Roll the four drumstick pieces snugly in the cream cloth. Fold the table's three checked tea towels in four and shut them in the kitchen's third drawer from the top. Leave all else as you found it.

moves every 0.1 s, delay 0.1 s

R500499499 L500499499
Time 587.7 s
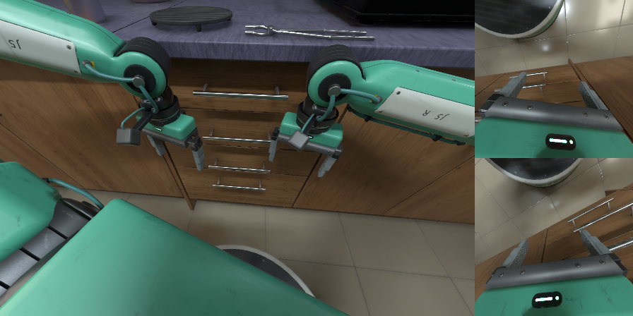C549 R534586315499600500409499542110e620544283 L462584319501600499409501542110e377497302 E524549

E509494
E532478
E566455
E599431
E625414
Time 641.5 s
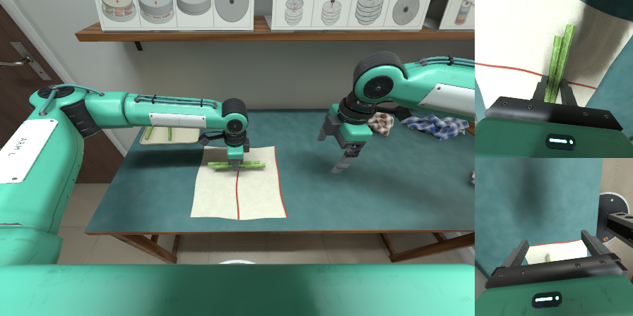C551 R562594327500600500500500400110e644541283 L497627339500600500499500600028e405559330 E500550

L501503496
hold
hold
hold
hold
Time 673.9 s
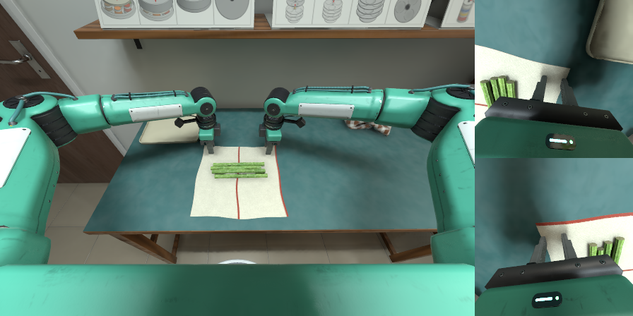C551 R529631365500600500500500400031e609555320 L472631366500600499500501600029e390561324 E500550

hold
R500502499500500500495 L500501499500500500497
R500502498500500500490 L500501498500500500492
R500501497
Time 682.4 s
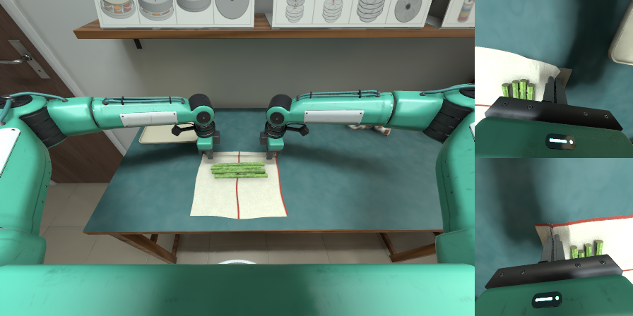C551 R529631354500600501500501400002e613553318 L472631356500600500501500600002e386559322 E500550

R500491497 L500490497
R500490498 L500490497
R500490498 L500490497
R500491497 L500491497
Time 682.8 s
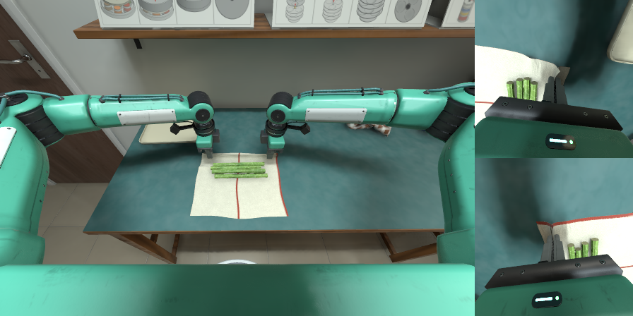C551 R529628354500600500500500400002e613552317 L472627354500600500501500600002e386558322 E500550

R500494498 L500494498
hold
hold
hold
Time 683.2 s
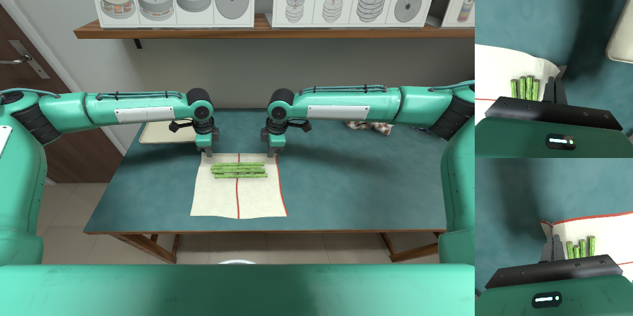C551 R529626353500600500500500400002e613551317 L472626354500600500501500600002e386557322 E500550

R500495496502500500500 L501495496503500500500
R500491493505500500500 L501491493505500500500
R500489492507500500500e505491496 L500489491506500500500
R500489492507500500500e505492496 L500489492506500500500
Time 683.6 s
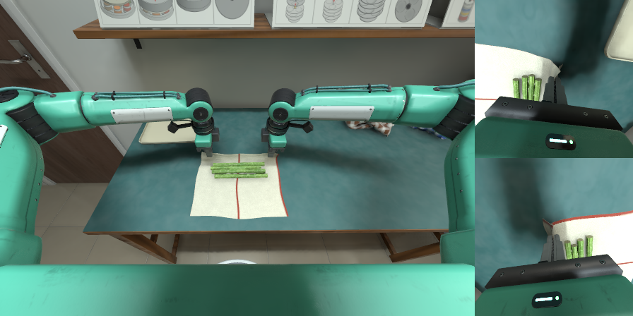C551 R529623351500600506500506400002e615549316 L472623352500600505501495600002e384555321 E500550

R500490492506500500500e505493496 L500489492507500500500
R500491492506500500500e505493496 L500490492507500500500
R500494491507500500500 L500494490507500500500
R500497489509500500500 L500497489508500500500
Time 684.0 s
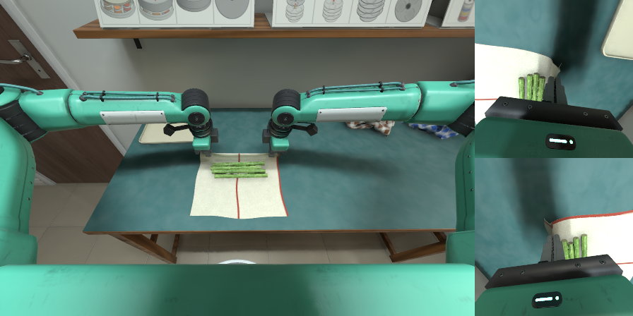C551 R529620348500599516500516401002e617546314 L472619349500599515501485599002e382553319 E500550

R501499488510500500500 L500499488510500500500
R500499488509500500500 L500500487510500500500
R500499488509500500500 L500500487509500500500e500498499
R500500488509500500500 L500500487509500501500e499497500
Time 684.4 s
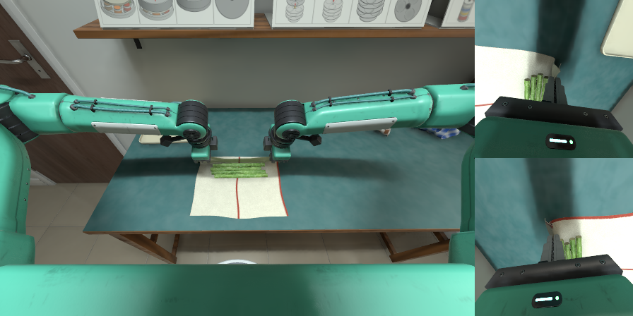C551 R529619344500596529500529404002e619546313 L472619344501596529500471596002e380552318 E500550

R501502488510500500500 L500501488509500501500e502499501
R501504489510500500500 L500503488509500500500
R500504490509500500500 L500504489510500500500
R500504490509500500500 L500505489510500500500
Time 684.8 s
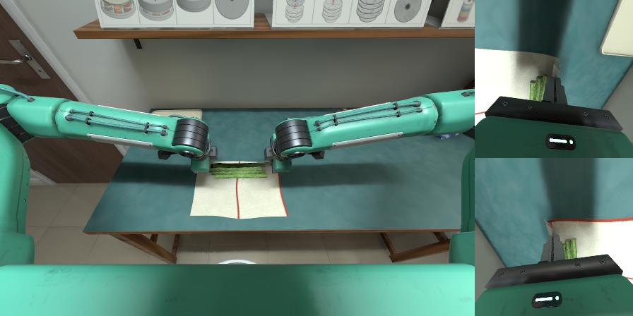C551 R529621339500591542500542409002e619547313 L472621339500591542500458591002e381553319 E500550

R500504490510500499500 L500505490509500500500
R500504490510500500500 L500504490509500500500
R500504491508500500500 L500503490508500501500
R500503492507500500500e497505503 L500502491507500500500
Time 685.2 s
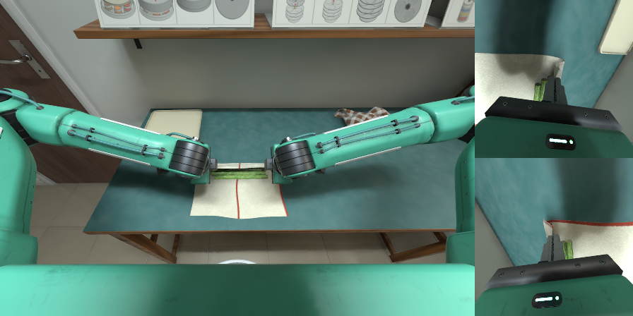C551 R529623336500584554500554416002e618550314 L472623335500584554501446584002e383556320 E500550

R500503493506500500500e495503504 L500502493507500500500e505503502
R500502493506500500500 L500503493507500500500
R500502492506500500500 L501502492506500500500
R501503493506500500500 L500503492505499500500
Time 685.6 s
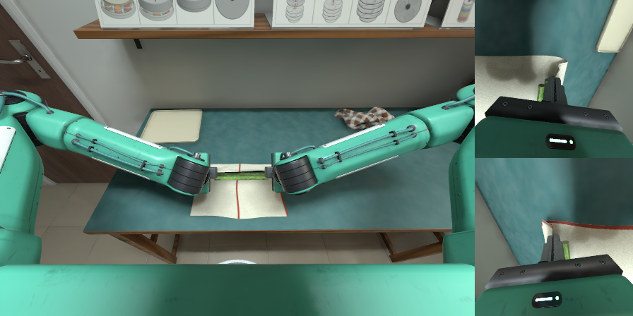C551 R529624333500579561500561421002e616552315 L472624333501579561500439579002e385558322 E500550

R500501496504500500500 L500501495504500500500
hold
hold
hold
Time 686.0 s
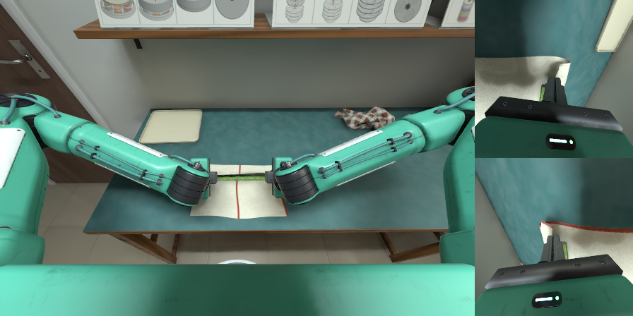C551 R529624332500577564500564423002e616553316 L472624332501577564500436577002e386559322 E500550

hold
hold
hold
hold
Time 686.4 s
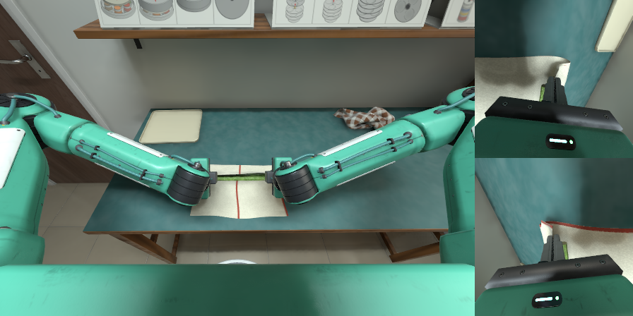C551 R529624332500577564500564423002e616553316 L472624332501577564500436577002e386559322 E500550

R500499499500500500520 L500499499500500500520
hold
hold
hold
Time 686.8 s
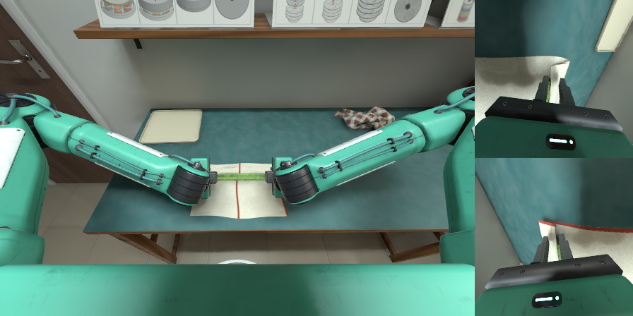C551 R529624332500577564500564423022e616553316 L472624332501577564500436577022e386559322 E500550

hold
hold
hold
R499496496499500500500 L500497497498500500500
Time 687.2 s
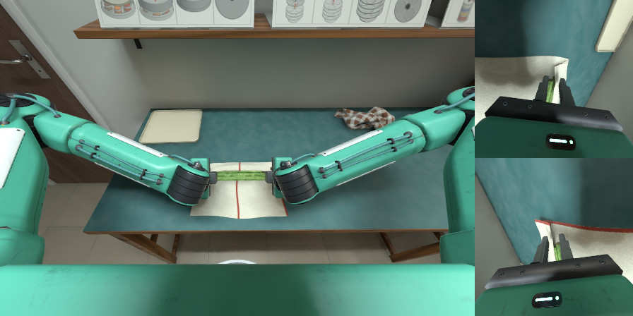C551 R529624332500577564500564423022e616553316 L472624332501577564500436577022e386559322 E500550

R499493494497500500500 L501493494496500500500
R499492493495500500500 L501491493496500500500
R498492494494500500506 L501491494495500500506
R496490497490500500500 L502491497490500500500
